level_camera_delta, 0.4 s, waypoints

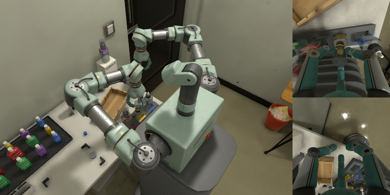R -43 927 1012, 0 100 0, 71 0 -70, 28, tips 0 -22 147, 19 11 146, -19 11 147. L -62 921 725, 4 100 -4, 30 3 95, 30, tips 0 20 145, 20 -13 146, -21 -13 146. Base. Camera 1958, -1 77 64, 100 2 0

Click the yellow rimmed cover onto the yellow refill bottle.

R500500500500500500499i500500500m499500500 L499504501499500500485t500491497i484507493m519509492 B500500500
